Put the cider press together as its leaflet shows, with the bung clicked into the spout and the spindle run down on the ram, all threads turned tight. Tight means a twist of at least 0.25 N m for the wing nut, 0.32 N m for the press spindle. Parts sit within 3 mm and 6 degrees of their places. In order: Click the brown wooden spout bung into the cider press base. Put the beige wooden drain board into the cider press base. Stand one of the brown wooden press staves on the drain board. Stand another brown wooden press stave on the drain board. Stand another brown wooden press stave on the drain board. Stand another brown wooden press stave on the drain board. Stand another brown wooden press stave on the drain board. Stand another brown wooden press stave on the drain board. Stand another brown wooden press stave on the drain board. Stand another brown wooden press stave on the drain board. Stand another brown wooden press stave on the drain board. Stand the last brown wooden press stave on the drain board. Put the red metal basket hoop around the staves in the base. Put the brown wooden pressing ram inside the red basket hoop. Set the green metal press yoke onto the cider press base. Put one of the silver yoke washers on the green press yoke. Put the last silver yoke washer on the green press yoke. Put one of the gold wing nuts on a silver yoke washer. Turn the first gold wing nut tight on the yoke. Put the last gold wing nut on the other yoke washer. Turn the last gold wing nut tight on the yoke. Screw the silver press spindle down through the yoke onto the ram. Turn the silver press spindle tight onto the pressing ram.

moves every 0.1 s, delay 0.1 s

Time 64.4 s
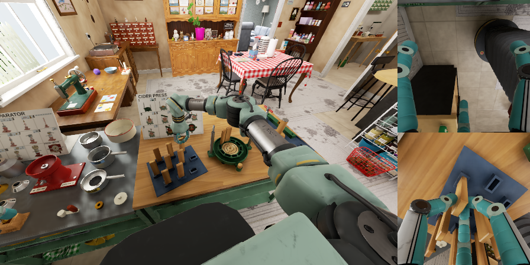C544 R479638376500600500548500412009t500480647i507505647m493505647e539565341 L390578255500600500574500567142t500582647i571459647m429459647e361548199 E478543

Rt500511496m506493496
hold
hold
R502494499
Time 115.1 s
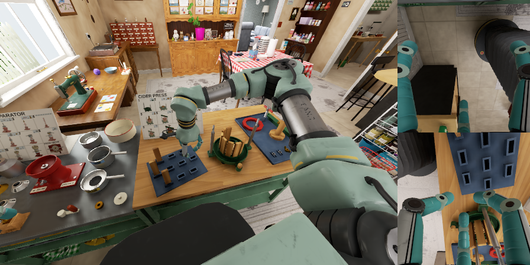C544 R490616339500600501516499599036t500474646i523513647m478513647e558539341 L390578255500600500574500567142t500582647i571459647m429459647e360548199 E478543

R440524476499457500500
R449523479499463500500
R466519485500474500500
R480514491500484501500
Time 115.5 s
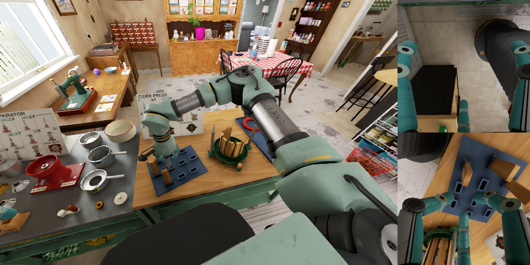C544 R469624331501600500465500594036t500474646i523513647m478513647e535543340 L390578255500600500574500567142t500582647i571459647m429459647e361548199 E478543

R492507496
R498503498500497501500
hold
R501499499
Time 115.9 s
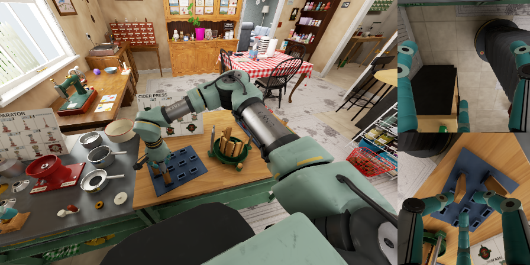C544 R463628328500600500452500588036t500474646i523513647m478513647e529546339 L390578255500600500574500567142t500582647i571459647m429459647e361548199 E478543

hold
hold
hold
hold
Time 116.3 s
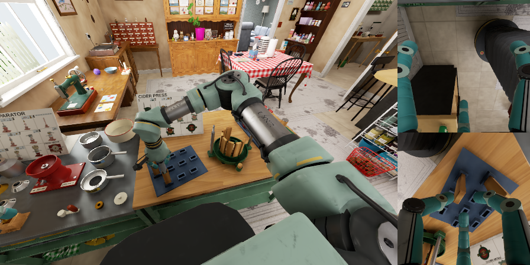C544 R463628328500600500452500588036t500474646i523513647m478513647e529546339 L390578255500600500574500567142t500582647i571459647m429459647e361548199 E478543

R503498500
hold
hold
hold
hold
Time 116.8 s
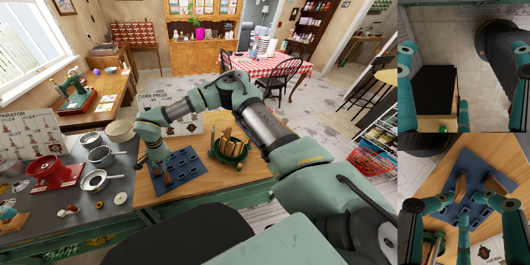C544 R463628328500600500452500588036t500474646i523513647m478513647e529545339 L390578255500600500574500567142t500582647i571459647m429459647e361548199 E478543

R502504500
R503510500500501500500
R503518500
R503523500
R502522500
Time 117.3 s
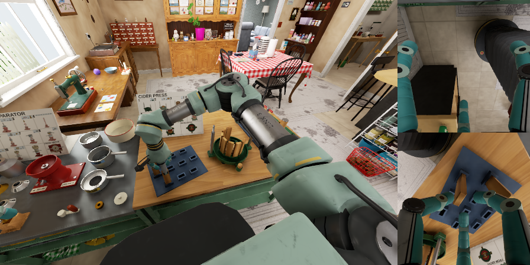C544 R464632329500600500453500588036t500474646i523513647m478513647e529547339 L390578255500600500574500567142t500582647i571459647m429459647e361548199 E478543

R502517500
R502509499
hold
R501500499
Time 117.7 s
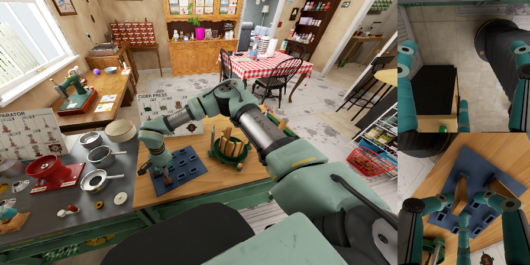C544 R464638329500600500453500588036t500474646i523513647m478513647e528552339 L390578255500600500574500567142t500582647i571459647m429459647e361548199 E478543

hold
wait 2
Rt500509500i494497501m506497501
hold
Ri494497501m506497501
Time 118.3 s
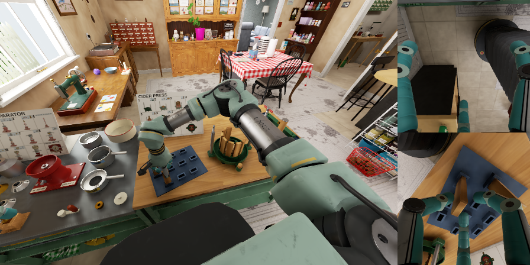C544 R464638329500600500453500588033t500476646i522512647m479512647e528552339 L390578255500600500574500567142t500582647i571459647m429459647e361548199 E478543

Ri494497501m506496501
Ri494497500m506496500
Ri493496499m507495499
Ri492495498m508495498
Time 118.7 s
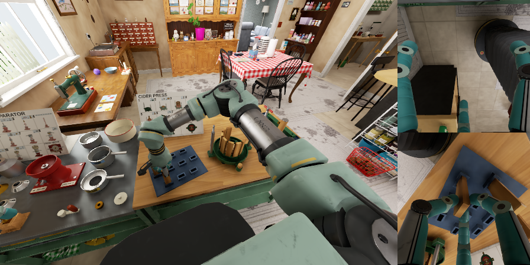C544 R464638329500600500453500588018t500482647i514509649m486509649e528552339 L390578255500600500574500567142t500582647i571459647m429459647e361548199 E478543

Ri492495498m508494498
Rt500503500i493494498m508493497
Rt500505499i492493496m509492495
Rt500508498i492492495m508492494
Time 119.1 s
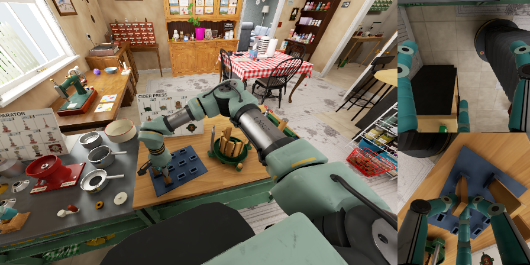C544 R464638329500600500453500588009t500480648i507505648m493505648e528552339 L390578255500600500574500567142t500582647i571459647m429459647e361548199 E478543

Rt500510496i493492494m506494495
hold
hold
R502495499
R502489499
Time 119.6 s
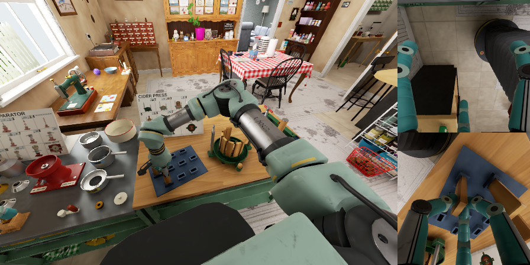C544 R464638329500600500453500588007t500481648i506504647m494504647e528552339 L390578255500600500574500567142t500582647i571459647m429459647e361548199 E478543

R502479499
R503470500500501500500
R510462503501506500500
R519459508500512500500
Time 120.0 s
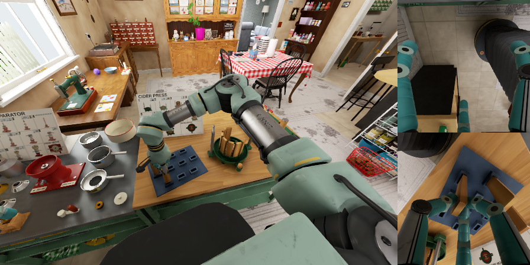C544 R464631329500600500453500588007t500480648i506504647m494504647e529548339 L390578255500600500574500567142t500582647i571459647m429459647e361548199 E478543

R534459514500521500500
R547460520500528500500
R558461525500535500500
R563461527500538500500
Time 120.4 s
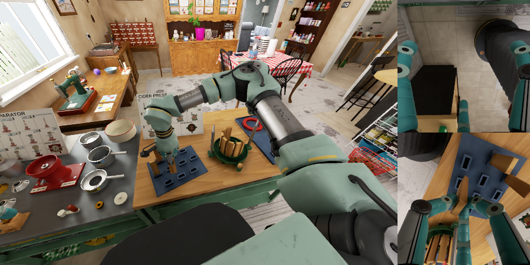C544 R475618334500600500476500597007t500480648i506504647m494504647e540540340 L390578255500600500574500567142t500582647i571459647m429459647e361548199 E478543

R565462528500540500500
R565462527500540500500
R565462528500540500500
R565463528500540500500
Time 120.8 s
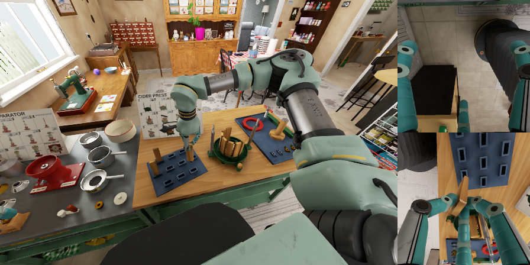C544 R496606343500600500521500598007t500480648i506504647m494504647e562533339 L390578255500600500574500567142t500582647i571459647m429459647e360548199 E478543

R566468529500540500500
R568474529500540500500
R570483530500541500500
R572490531500541499500
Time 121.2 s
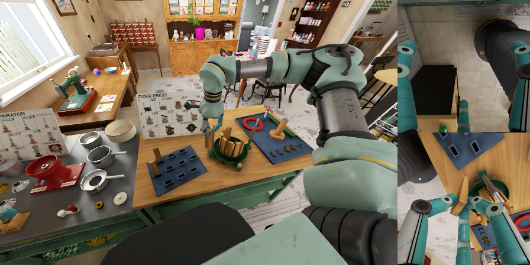C544 R517596353499600500562500578007t500480648i506504647m494504647e583529333 L390578255500600500574500567142t500582647i571459647m429459647e360548199 E478543

R572495532500540499500
R573497532500540499500
R573498532500540500500
R572499531500540500500
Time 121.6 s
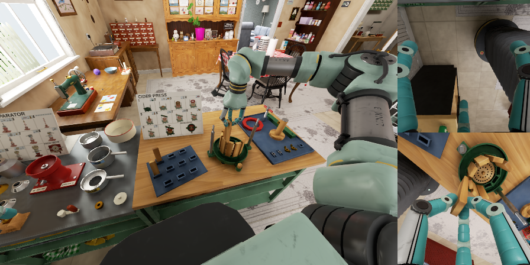C544 R541594364500600500591500542007t500480648i506504647m494504647e598531326 L390578255500600500574500567142t500582647i571459647m429459647e360548199 E478543

R567500528500537500500
R560502525500533499500
R545504519501524499500
R530504512501516499500
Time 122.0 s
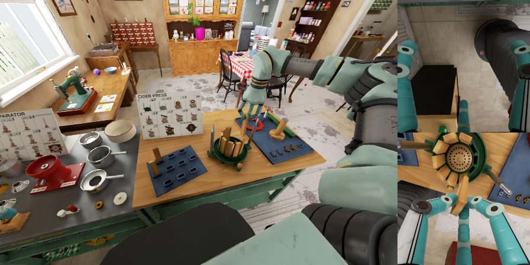C544 R562595373499600500600501501007t500480648i506504647m494504647e608535320 L390578255500600500574500567142t500582647i571459647m429459647e360548199 E478543

R515503505501508499500
R507500501500504499500
hold
R500498499
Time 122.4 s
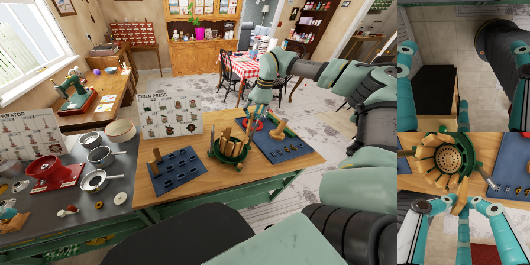C544 R568596376500600500600500490007t500480648i506504647m494504647e610537318 L390578255500600500574500567142t500582647i571459647m429459647e360548199 E478543

hold
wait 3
R499499498
hold
hold
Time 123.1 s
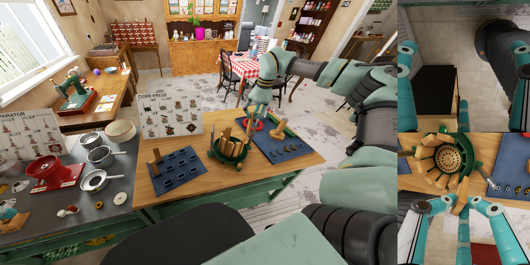C544 R568596376500600500600500490007t500480648i506504647m494504647e610537319 L390578255500600500574500567142t500582647i571459647m429459647e360548199 E478543

hold
hold
R500502500500500504500
R501507501501500507500
R502521502501500508500
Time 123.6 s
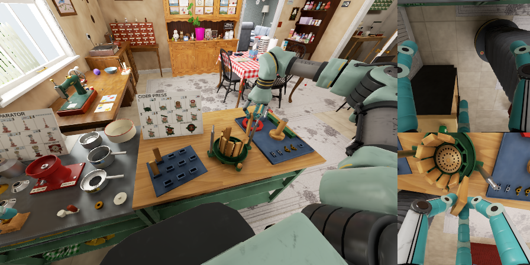C544 R568596376500600500600500490007t500480648i506504647m494504647e610537319 L390578255500600500574500567142t500582647i571459647m429459647e360548199 E478543

R502535501501500506500
R502548500
R501554499500500502500
R500554499
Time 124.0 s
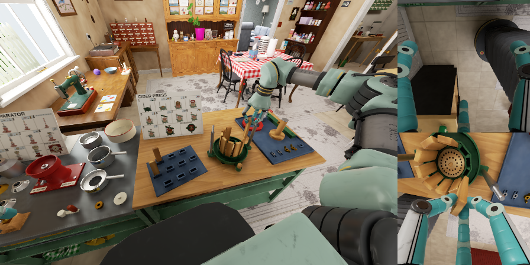C544 R568606377493600501599508490007t500480648i506504647m494504647e612543318 L390578255500600500574500567142t500582647i571459647m429459647e360548199 E478543

R500550499
R500538499
R500527499
R500519499
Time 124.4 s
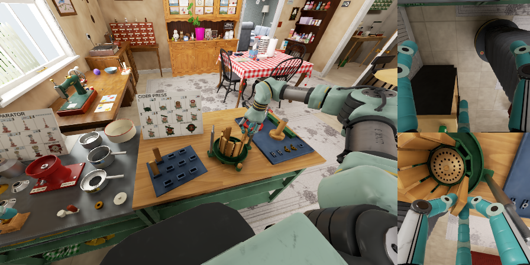C544 R568622377492600500599508490007t500480648i506504647m494504647e612550319 L390578255500600500574500567142t500582647i571459647m429459647e360548199 E478543

R500517499
R500515499
R500513499
hold
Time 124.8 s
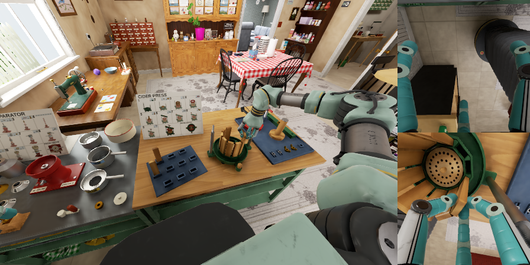C544 R568630377492600501599508490007t500480648i506504647m494504647e611553320 L390578255500600500574500567142t500582647i571459647m429459647e360548199 E478543

hold
hold
Rt500504498i501501500m499500500
Rt500506496i502501500m498501500
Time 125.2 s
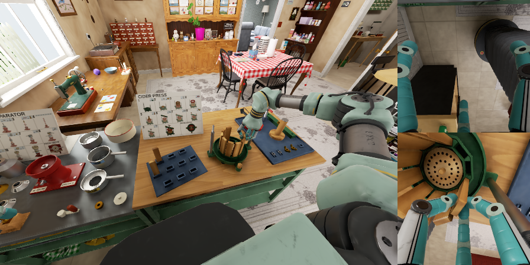C544 R568632377492600501599508490007t500480648i506504647m494504647e611553320 L390578255500600500574500567142t500582647i571459647m429459647e360548199 E478543

Rt500508495
R500500499t500504498i500499500m499499500
R500499499t500499502i499498500m501498500
R500496499t500497502i501499500m499499500
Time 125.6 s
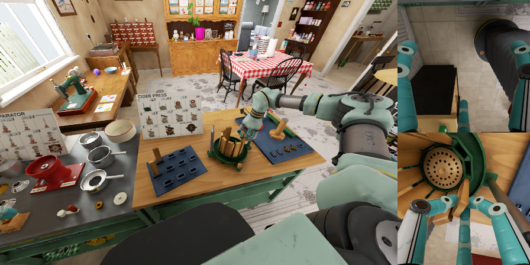C544 R568632377492600501599508490010t500482646i508507647m492507647e611554320 L390578255500600500574500567142t500582647i571459647m429459647e360548199 E478543

R500492498t500496501i502500500m498500500
R501482499500501500500t500496500i503501500m497501500
R500468499500503500500t500493499i510505500m490505500
R500453499500506500500t500492499i513507500m487507500e500480499
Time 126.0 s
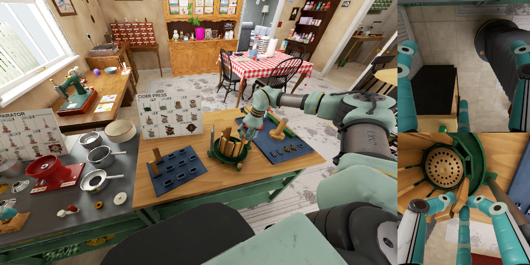C544 R568629377492600501599508490016t500476648i510507647m490507647e611553320 L390578255500600500574500567142t500582647i571459647m429459647e360548199 E478543

R497440498499509499500t500497499m489506500e499474498
R489438496499512499500t500502499e494472502
R476444494499514498500i503501500m497501500
R459459492499515499500
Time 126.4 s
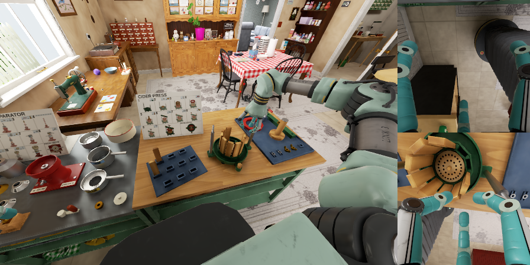C544 R566611376492600501598508479036t500473647i521513647m478513647e612546319 L390578255500600500574500567142t500582647i571459647m429459647e360548199 E478543

R442475491499515499500
R430489489498515499500
R422496487498515498500
R420498486499515499500
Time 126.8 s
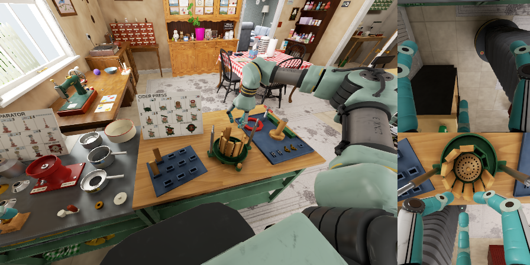C544 R547603374494600501593506463036t500474646i522513647m478513647e604540324 L390578255500600500574500567142t500582647i571459647m429459647e360548199 E478543

R419499486499515499500
R420500486500515499500
R420502486499515499500
R421507486500516499500
